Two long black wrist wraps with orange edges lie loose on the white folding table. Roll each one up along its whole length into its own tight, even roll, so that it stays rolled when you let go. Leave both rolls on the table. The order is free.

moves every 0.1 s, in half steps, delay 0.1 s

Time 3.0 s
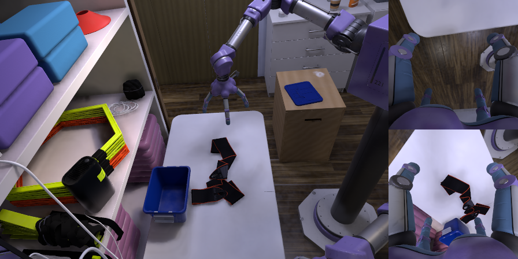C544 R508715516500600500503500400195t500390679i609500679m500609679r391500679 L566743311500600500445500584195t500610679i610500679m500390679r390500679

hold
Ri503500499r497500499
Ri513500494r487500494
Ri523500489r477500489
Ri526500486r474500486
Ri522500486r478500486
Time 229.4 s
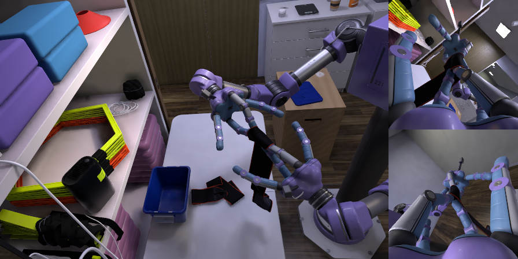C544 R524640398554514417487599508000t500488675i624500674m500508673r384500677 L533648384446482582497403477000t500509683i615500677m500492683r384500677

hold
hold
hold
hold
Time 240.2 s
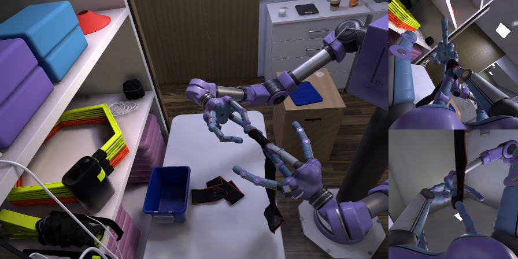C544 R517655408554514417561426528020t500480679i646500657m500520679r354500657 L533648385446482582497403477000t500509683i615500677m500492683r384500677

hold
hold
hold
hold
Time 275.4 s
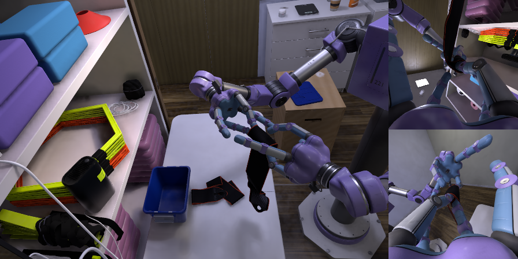C544 R523643400554514417452586483000t500489682i616500677m500507682r384500677 L535640387446514583458581459022t500521679i646500657m500479679r354500658

hold
hold
hold
hold
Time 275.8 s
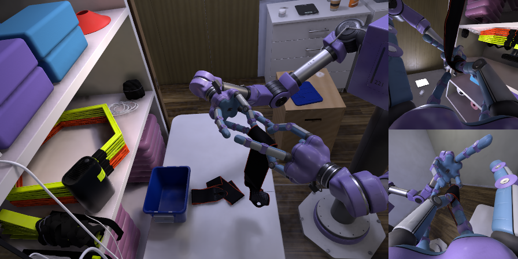C544 R523643400554514417452586483000t500489682i616500677m500507682r384500677 L535640387446514583458581459022t500521679i646500657m500479679r354500658

hold
hold
hold
hold
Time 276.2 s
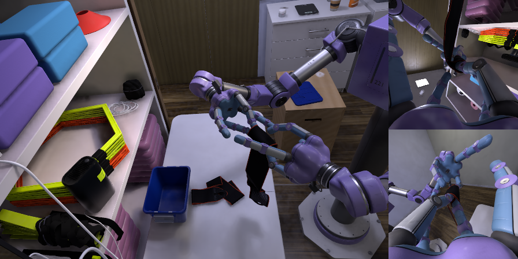C544 R523643400554514417452586483000t500489682i616500677m500507682r384500677 L535640387446514583458581459022t500521679i646500657m500479679r354500658

hold
hold
hold
hold
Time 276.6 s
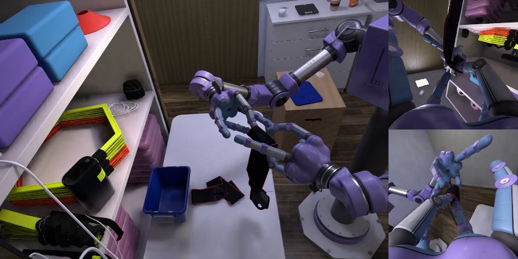C544 R523643400554514417452586483000t500489682i616500677m500507682r384500677 L535640387446514583458581459022t500521679i646500657m500479679r354500658

hold
hold
hold
hold
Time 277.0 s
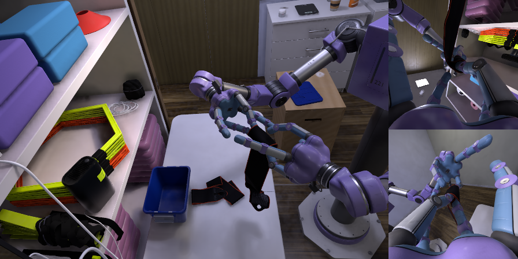C544 R523643400554514417452586483000t500489682i616500677m500507682r384500677 L535640387446514583458581459022t500521679i646500657m500479679r354500658

hold
hold
hold
hold
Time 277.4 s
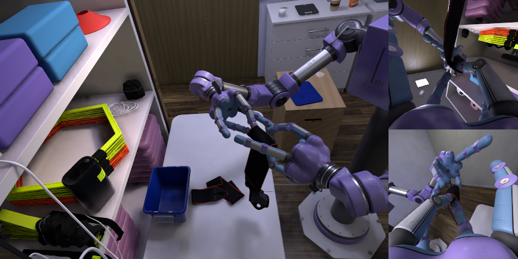C544 R523643400554514417452586483000t500489682i616500677m500507682r384500677 L535640387446514583458581459022t500521679i646500657m500479679r354500658

hold
hold
hold
hold
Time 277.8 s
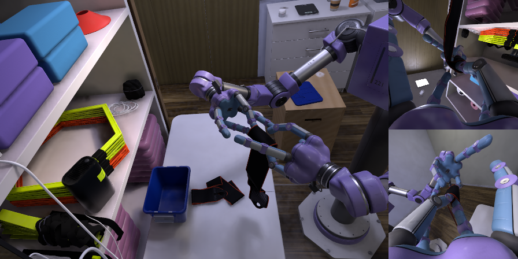C544 R523643400554514417452586483000t500489682i616500677m500507682r384500677 L535640387446514583458581459022t500521679i646500657m500479679r354500658

hold
hold
hold
hold
hold
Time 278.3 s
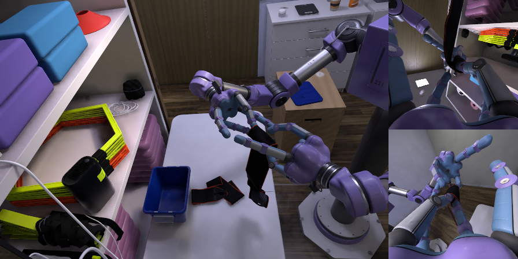C544 R523643400554514417452586483000t500489682i616500677m500507682r384500677 L535640387446514583458581459022t500521679i646500657m500479679r354500658

hold
hold
hold
hold
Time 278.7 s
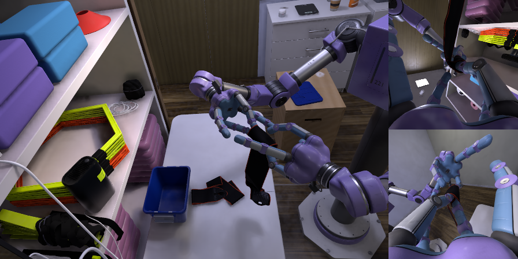C544 R523643400554514417452586483000t500489682i616500677m500507682r384500677 L535640387446514583458581459022t500521679i646500657m500479679r354500658

hold
hold
hold
hold
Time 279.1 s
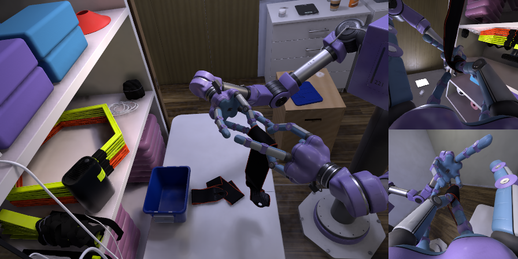C544 R523643400554514417452586483000t500489682i616500677m500507682r384500677 L535640387446514583458581459022t500521679i646500657m500479679r354500658

hold
hold
hold
hold
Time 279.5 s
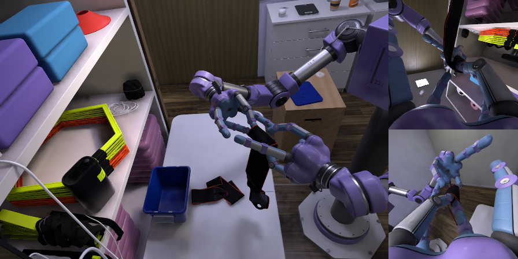C544 R523643400554514417452586483000t500489682i616500677m500507682r384500677 L535640387446514583458581459022t500521679i646500657m500479679r354500658

hold
hold
hold
hold
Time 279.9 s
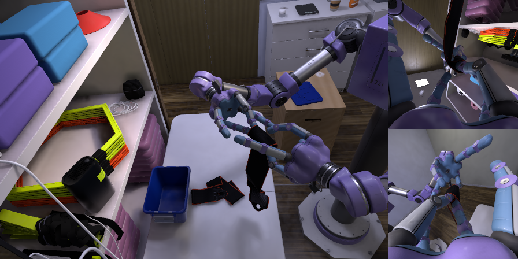C544 R523643400554514417452586483000t500489682i616500677m500507682r384500677 L535640387446514583458581459022t500521679i646500657m500479679r354500658

hold
hold
hold
hold
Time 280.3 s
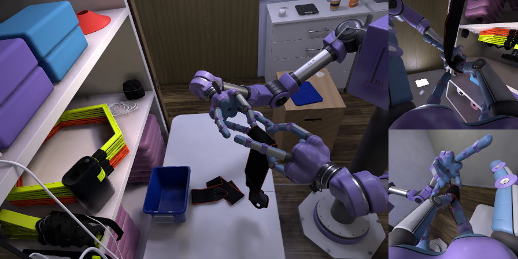C544 R523643400554514417452586483000t500489682i616500677m500507682r384500677 L535640387446514583458581459022t500521679i646500657m500479679r354500658

hold
hold
hold
hold
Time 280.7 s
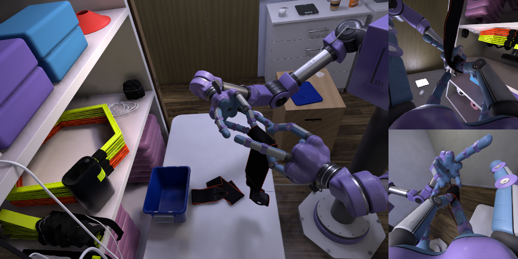C544 R523643400554514417452586483000t500489682i616500677m500507682r384500677 L535640387446514583458581459022t500521679i646500657m500479679r354500658

hold
hold
hold
L504500494t500501500m500499499
L507498489
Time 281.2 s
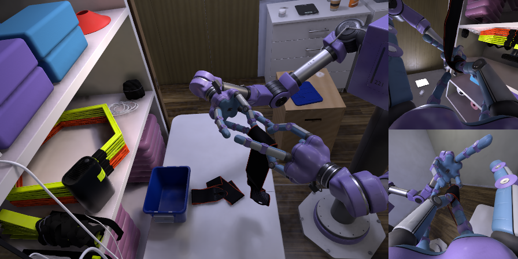C544 R523643400554514417452586483000t500489682i616500677m500507682r384500677 L535640387446514583458581459022t500521679i646500657m500479679r354500658

L513500481m500499500
L516502477
L516504477
L515504481498500504500
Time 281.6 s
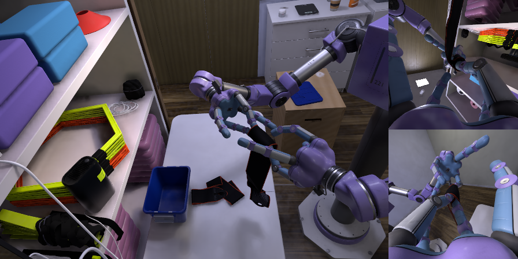C544 R523643400554514417452586483000t500489682i616500677m500507682r384500677 L537640383446514583458581459024t500522679i646500657m500478679r354500658

L511506487487504517500
L510508495477508536500
L510510501462510557500
L510516503452512572500
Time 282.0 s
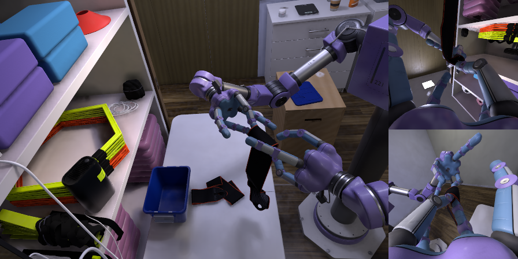C544 R523643400554514417452586483000t500489682i616500677m500507682r384500677 L540641380446514583447571453024t500522679i646500657m500478679r354500658

L510518503448514578500
L506520502448514578500
L504518500448512578500
L502518498448512578500
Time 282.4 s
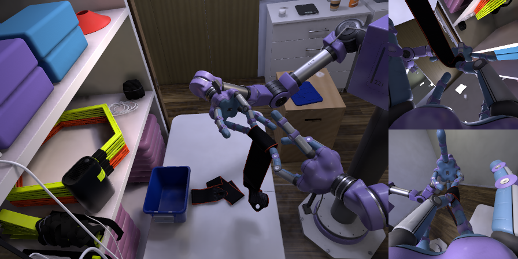C544 R523643400554514417452586483000t500489682i616500677m500507682r384500677 L542645381446514583418512444024t500522679i646500657m500478679r354500658

L498518496450514576500
L496518494452514574500
L496514494454512572500
L496512494461510559500
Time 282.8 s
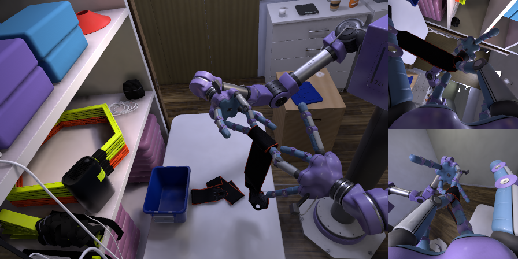C544 R523643400554514417452586483000t500489682i616500677m500507682r384500677 L542649380446514583425447460024t500522679i646500657m500478679r354500658

L496508494471506542500
L496504498486504521500
hold
L500500500500500500500
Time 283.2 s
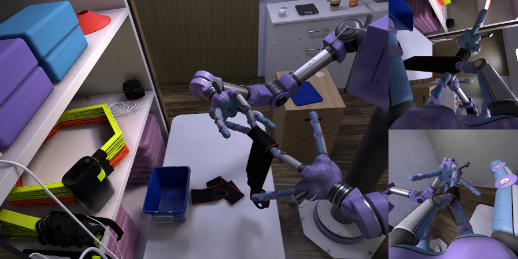C544 R523643400554514417452586483000t500489682i616500677m500507682r384500677 L541651379446514583446419478024t500522679i646500657m500478679r354500658

hold
hold
hold
hold
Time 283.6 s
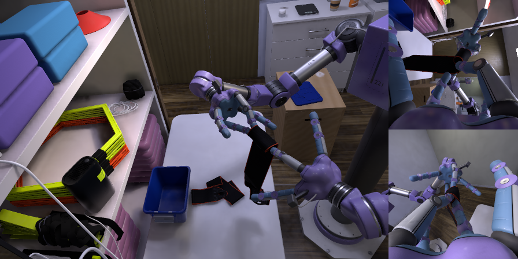C544 R523643400554514417452586483000t500489682i616500677m500507682r384500677 L541651379446514583446419479024t500522679i646500657m500478679r354500658

hold
hold
hold
hold
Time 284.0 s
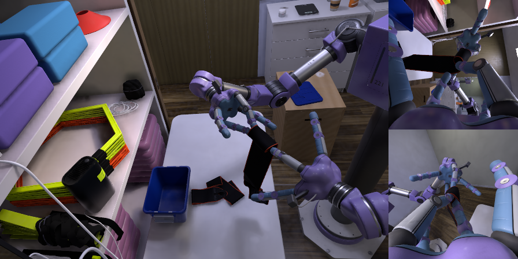C544 R523643400554514417452586483000t500489682i616500677m500507682r384500677 L541651379446514583446419478024t500522679i646500657m500478679r354500658

hold
hold
hold
hold
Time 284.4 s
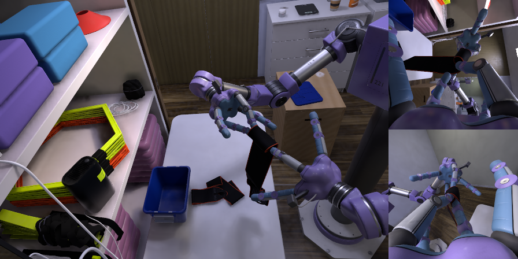C544 R523643400554514417452586483000t500489682i616500677m500507682r384500677 L541651379446514583446419478024t500522679i646500657m500478679r354500658

hold
hold
hold
hold
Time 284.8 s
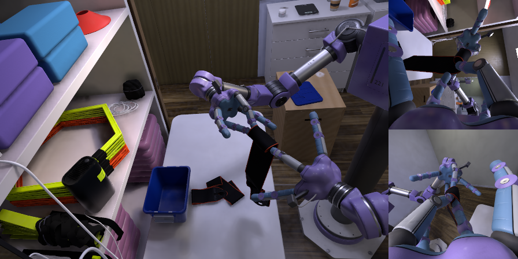C544 R523643400554514417452586483000t500489682i616500677m500507682r384500677 L541651379446514583446419478024t500522679i646500657m500478679r354500658

hold
hold
hold
hold
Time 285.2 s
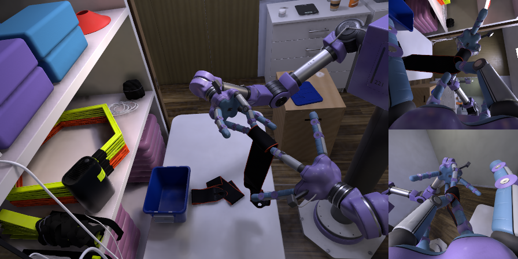C544 R523643400554514417452586483000t500489682i616500677m500507682r384500677 L541651379446514583446419478024t500522679i646500657m500478679r354500658

hold
hold
hold
hold
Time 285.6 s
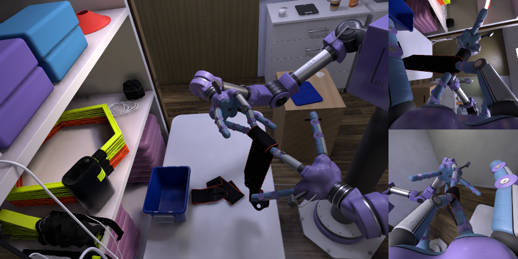C544 R523643400554514417452586483000t500489682i616500677m500507682r384500677 L541651379446514583446419478024t500522679i646500657m500478679r354500658

hold
hold
hold
hold
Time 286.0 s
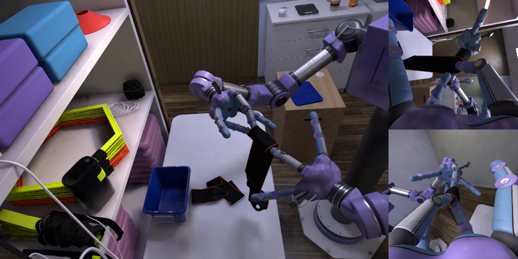C544 R523643400554514417452586483000t500489682i616500677m500507682r384500677 L541651379446514583446419478024t500522679i646500657m500478679r354500658

hold
hold
hold
hold
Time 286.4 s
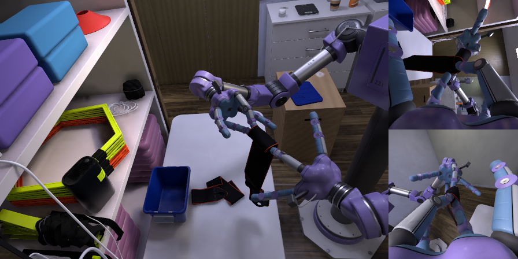C544 R523643400554514417452586483000t500489682i616500677m500507682r384500677 L541651379446514583446419478024t500522679i646500657m500478679r354500658

hold
hold
hold
hold
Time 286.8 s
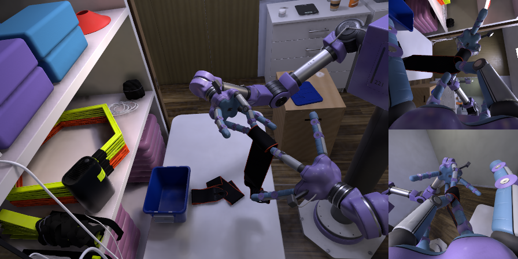C544 R523643400554514417452586483000t500489682i616500677m500507682r384500677 L541651379446514583446419478024t500522679i646500657m500478679r354500658

hold
hold
hold
hold
